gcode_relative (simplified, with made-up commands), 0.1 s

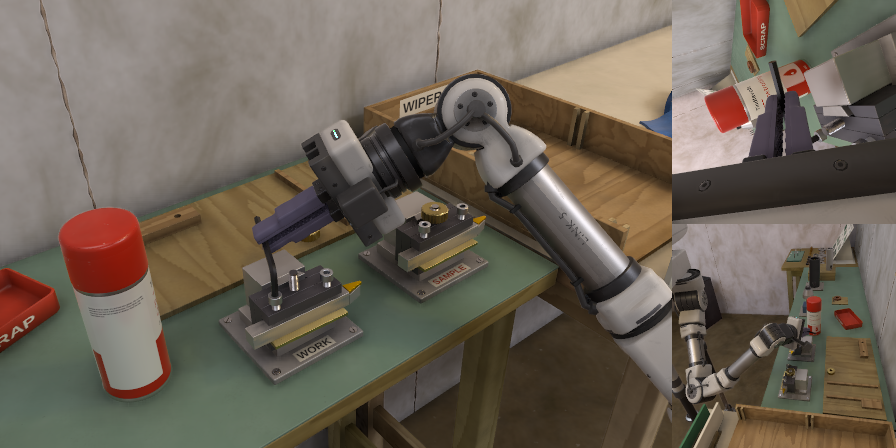R 696 -93 912, 51 72 -47, -26 -39 -88, 5. Base. Camera 291 246 1267, 57 -61 -55, -74 -67 -2

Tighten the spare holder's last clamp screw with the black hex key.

G91 G1 X-0.1 Y-0.9 Z3.9 A0.1 B0.0 C1.0 S0.0
